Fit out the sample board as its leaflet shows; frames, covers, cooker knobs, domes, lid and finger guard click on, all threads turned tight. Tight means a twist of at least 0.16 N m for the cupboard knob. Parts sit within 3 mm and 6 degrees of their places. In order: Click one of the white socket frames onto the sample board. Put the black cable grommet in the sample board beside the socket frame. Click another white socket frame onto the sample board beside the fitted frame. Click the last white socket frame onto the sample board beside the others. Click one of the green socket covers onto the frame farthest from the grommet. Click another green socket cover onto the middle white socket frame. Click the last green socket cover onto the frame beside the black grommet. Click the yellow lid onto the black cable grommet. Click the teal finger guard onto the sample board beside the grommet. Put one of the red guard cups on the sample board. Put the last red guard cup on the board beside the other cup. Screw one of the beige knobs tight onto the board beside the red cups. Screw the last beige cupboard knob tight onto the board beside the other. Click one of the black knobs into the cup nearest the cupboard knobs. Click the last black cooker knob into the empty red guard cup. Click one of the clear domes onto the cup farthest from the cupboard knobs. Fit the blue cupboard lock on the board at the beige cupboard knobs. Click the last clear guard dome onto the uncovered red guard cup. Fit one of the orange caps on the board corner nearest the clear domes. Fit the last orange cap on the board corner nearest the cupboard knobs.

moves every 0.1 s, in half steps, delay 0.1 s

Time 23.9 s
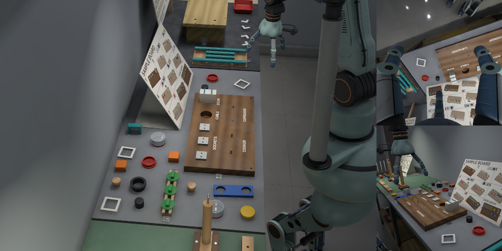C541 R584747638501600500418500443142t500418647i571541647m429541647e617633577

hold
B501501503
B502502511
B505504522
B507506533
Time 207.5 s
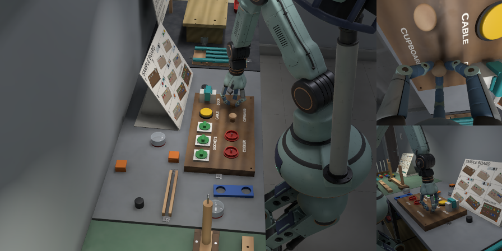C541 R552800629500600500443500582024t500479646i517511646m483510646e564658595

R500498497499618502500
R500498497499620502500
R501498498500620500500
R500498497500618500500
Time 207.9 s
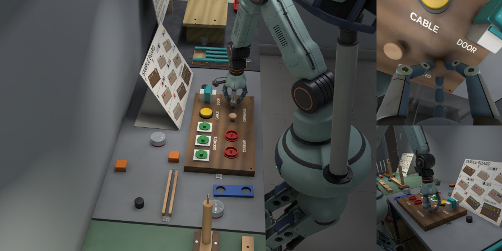C541 R552800629500600500529500596024t500480646i517511646m483511646e564658595

R500498497500618500500
R501498498500622500500
R498498499502620501500
R498498499502618501500
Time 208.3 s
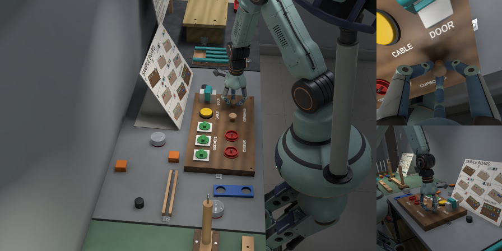C541 R552800629501600500593499537024t500479646i517511646m483511646e564658595

R500498500499620502500
R500500500499620502500
R500500500500620500500
R500498500500612500500
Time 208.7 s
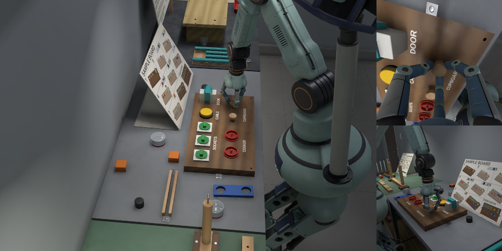C541 R552800629500600500587500451024t500479646i517511646m483511646e564658595

R500498500500570500500
R500500500500526500500
hold
hold
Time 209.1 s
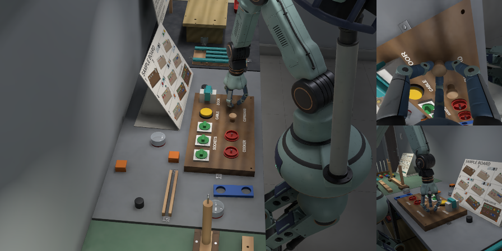C541 R552800629500600500550500413024t500479646i517511646m483511646e564658595

R500498500500498500500t500510496i486491493m513492494
R501498498500496500500t500499500i499500500m501500500
R500500500500496500500t500498500i502501500m498501500
R500500500500488500500t500497500i503502500m497502500
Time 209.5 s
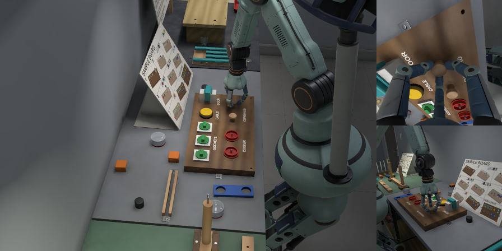C541 R552800628500600500551500414026t500478647i518511647m482510646e564658595

R500500500500448500500t500496500i505503500m496503500
R500498500500406500500t500495500i505502500m496503500
R500500500501386498500t500497500m497502500
R500500500501382498500t500499500
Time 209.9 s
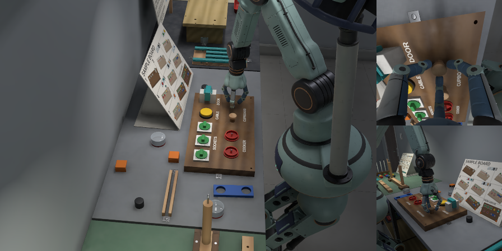C541 R552800628500600500579500439036t500473647i522514647m478513646e564658595

R500500500500380500500m499500500
R500500500500382500500
R500500500500382500500
R500500500500382500500
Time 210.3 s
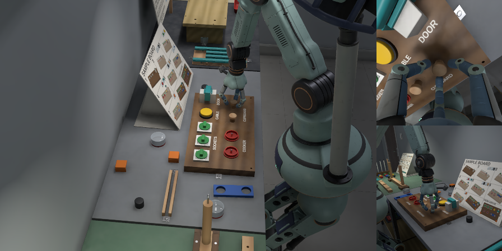C541 R552800629500600500599500512039t500472647i524514647m477514646e564658595

R500500500500382500500
R500500500501382498500
R500500500501380498500
R500500500500380500500
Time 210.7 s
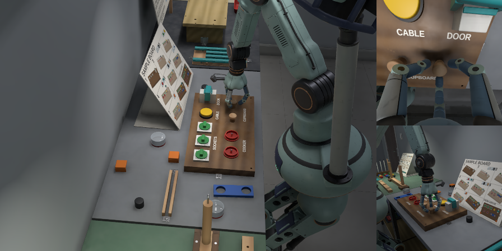C541 R552800628500600500544499590039t500472647i524514647m476514646e564658595

R500500500498382499500
R500500500498384499500
R500500500500380500500
R500500500500380500500
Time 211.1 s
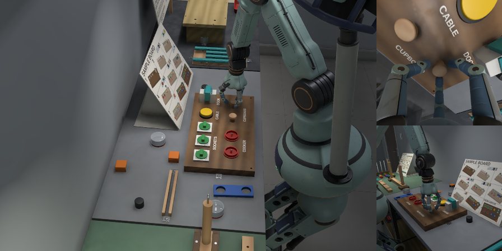C541 R552800628500600500458500591039t500472647i524514647m476514646e564658595

R500500500501380498500
R500500500501382498500
R500500500500382500500
R500500500500382500500
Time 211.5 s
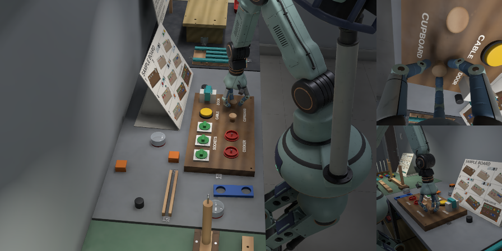C541 R552800628501600500406501534039t500472647i524514647m476514646e564658595

R500500500500382500500
R500500500501382498500
R500500500501382498500
R500500500500382500500
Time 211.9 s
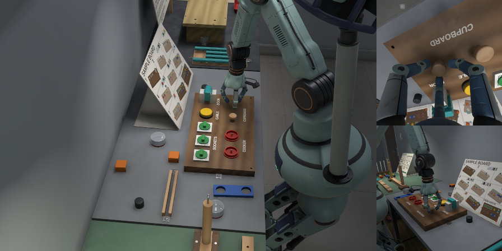C541 R552800629500600500420500440039t500472647i524514647m476514646e564658595

R500500500500382500500
R500500500500390500500
R500500500500430500500
hold
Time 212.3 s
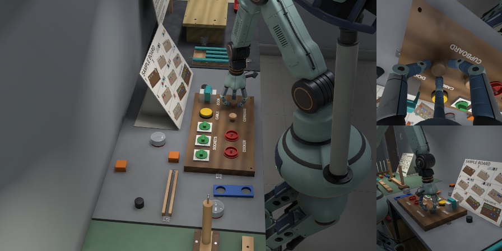C541 R552800628500600500495500400039t500472647i524514647m476514646e564658595

hold
R500500500500500500500
hold
Rt500506500i494497500m505497500
Rt500503499i497498499m503498499
Rt500509497i488493495m511493496
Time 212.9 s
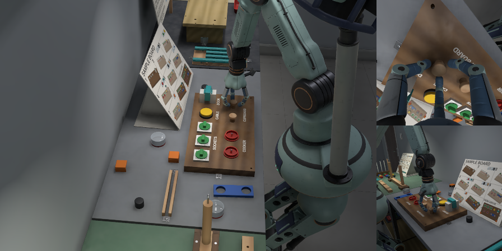C541 R552800629500600500505500400037t500474647i523514647m477513646e564658595

Rt500505500i495497500m504498500
Rt500498501i500500501m499500501
Rt500505498i493496497m507496497
Rt500514493i482489489m518490490
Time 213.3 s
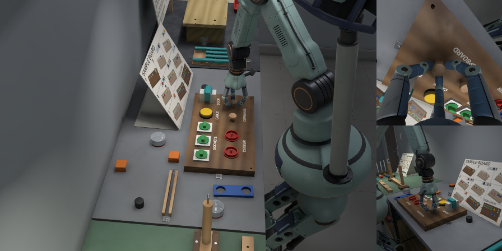C541 R552800629500600500505500400027t500478646i519511646m481511646e564658595

Rm518490490
R500500500500508500500i484491491m516491491
R500500500500550500500
R500500500500594500500i483491491m516490491
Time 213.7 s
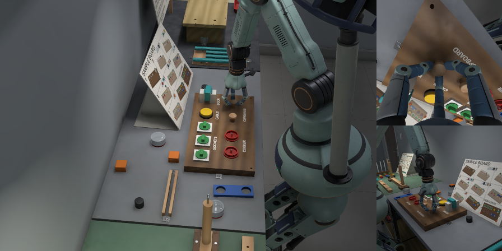C541 R552800628500600500503500400025t500479645i518510645m483510645e564658595

R500500500500614500500t500514494i481490490m518489490
R500500500500618500500t500516492i479489488m520487488
R500500500500620500500t500518491i477488486m522486486
R500500500500620500500
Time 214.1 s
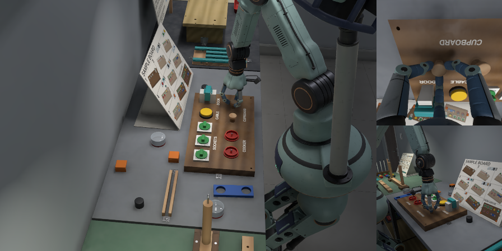C541 R552800628500600500432500427025t500479645i517510645m483510645e564658595

R501500498499618502500
R501500498499620502500
R501500498500622500500
R501500498500618500500
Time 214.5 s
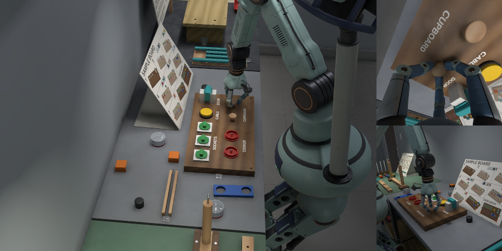C541 R552800629500600500400500509024t500479645i517510645m483510645e564658595

R501500498499618502500
R501500498499622502500
R501500498499622502500
R501500498500620500500
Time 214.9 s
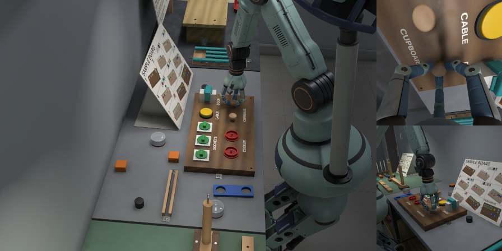C541 R552800629500600500445500583024t500480645i517510645m483511645e564658595

R501500498500618500500
R501500498499620502500
R501500498499620502500
R500500497500620500500
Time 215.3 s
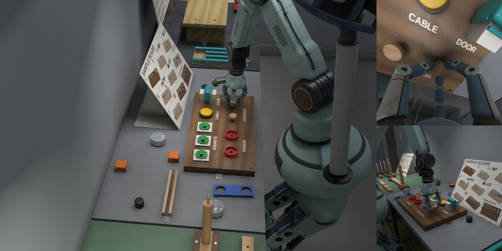C541 R552800629500600500530500595024t500479645i517510645m483511645e564658595

R500500497500620500500
R500500497499618502500
R500500497499618502500
R500500497500620500500
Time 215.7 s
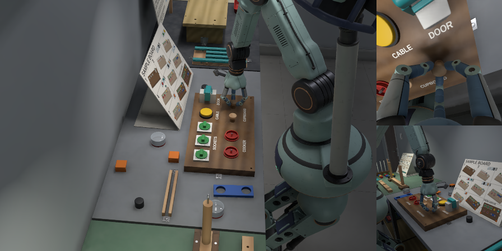C541 R552800629500600500594500535024t500480645i517510645m483511645e564658595

R500500497500620500500
R500500497500618500500
R498500499500620500500
R498500499500612500500
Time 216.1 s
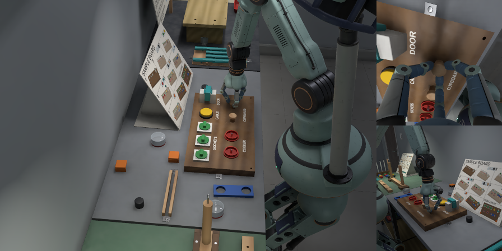C541 R552800629500600500586500449024t500479645i517510645m483510645e564658595

R500500500500568500500
R500500500500524500500
hold
hold
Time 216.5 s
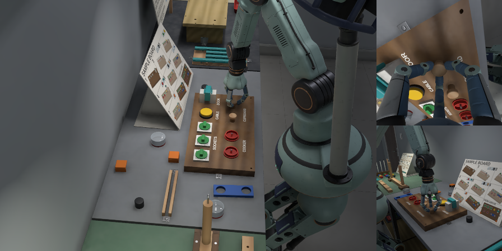C541 R552800629501600500548500412024t500479645i517510645m483510645e564658595

Rt500513494i482491490m517488490
R498500499500498500500t500505498i493497497m506496497
R498500499500496500500t500499500i501500500m499501500
R500500500500488500500t500497500i502501500m497502500
R500500500500448500500i502501500
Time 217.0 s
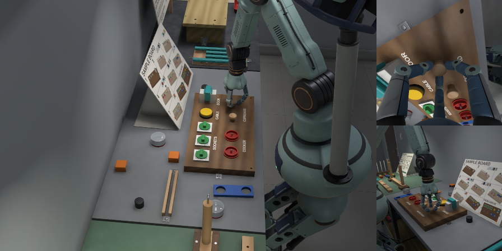C541 R552800628501600500549500413027t500478645i518510645m482511645e564658595

R500500500500404500500
R500500500500384500500
R500500500500380500500
R500500500500380500500
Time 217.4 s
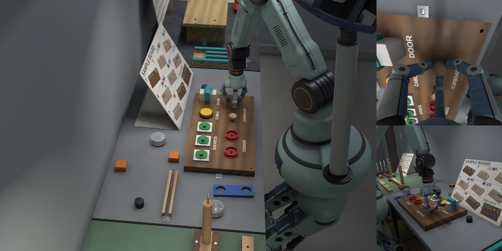C541 R552800628501600500590499456031t500476645i520512646m480512645e564658595

R500500500500382500500
R500500500500380500500
R500500500500380500500
R500500500500382500500
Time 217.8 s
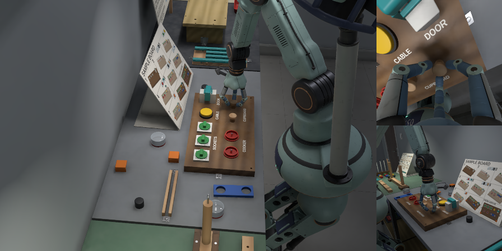C541 R552800628500600500590500543032t500476645i521512646m480512645e564658595

R500500500500380500500
R500500500500382500500
R500500500500380500500
R500500500500380500500
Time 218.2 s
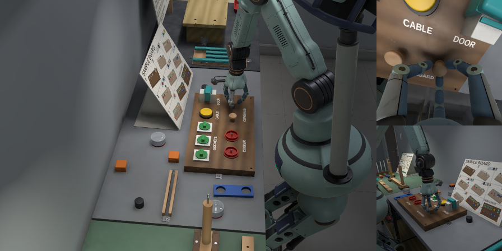C541 R552800628500600500534500594032t500476645i521512646m480512645e564658595

R500500500501380498500i501501500m499501500
R500500500501382498500
R500500500500380500500t500499500i502501500
R500500500500382500500t500498501i502501501m498501501
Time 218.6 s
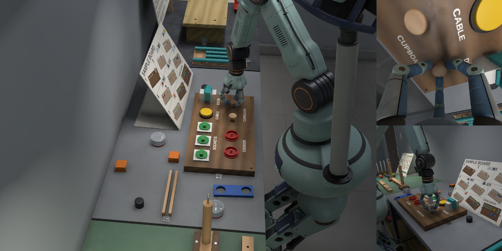C541 R552800628500600500448500585032t500476645i521512646m479513645e564658595

R500500500500380500500t500498501
R500500500501380498500t500498501m498501501
R500500500501382498500i501501500
R500500500501382498500
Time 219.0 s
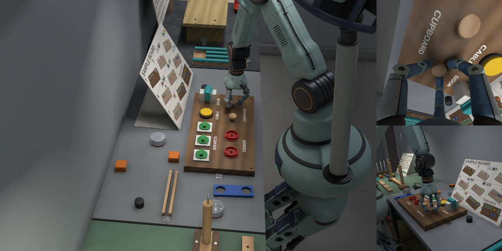C541 R552800628500600500401500512036t500474646i523513646m478514646e564658595

R500500500500382500500t500499500
R500500500500380500500m499500500
R500500500501380498500
R500500500501380498500
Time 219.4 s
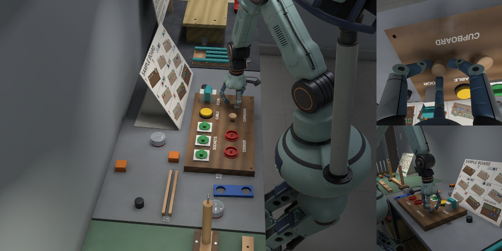C541 R552800628500600500428500431038t500473646i524514646m477514646e564658595

R500500500500388500500
R500500500500430500500
hold
R500500500500496500500
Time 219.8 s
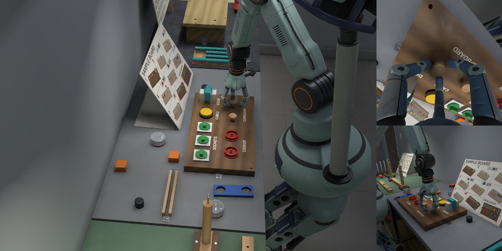C541 R552800629500600500502500400039t500472646i524514646m476514646e564658595

hold
hold
Rt500505500i495497500m504497500
Rt500503500i498499500m502499500
